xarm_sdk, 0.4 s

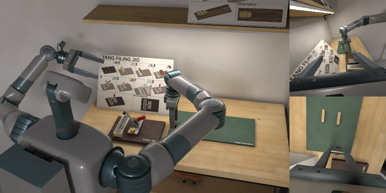R 694 -46 41, 0 0 -100, -96 -28 0, 57. L 609 326 304, 42 -84 -34, -90 -42 -8, 128. Base. Camera -518 -696 1114, 69 47 -55, 53 -85 -6
right.set_servo_cartesian([694.0, -46.0, 41.3, 179.9, 0.1, -73.6])
right.set_gripper_position(378)
left.set_servo_cartesian([609.1, 326.0, 303.7, -167.0, -69.7, -77.0])
left.set_gripper_position(850)
base.move(0.0, 0.0, 0.0)

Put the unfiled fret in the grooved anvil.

right.set_servo_cartesian([671.8, -7.4, 98.1, 179.9, 0.2, -72.3])
right.set_gripper_position(343)
left.set_servo_cartesian([609.1, 326.0, 303.7, -166.8, -69.7, -77.2])
base.move(0.0, 0.1, 0.0)
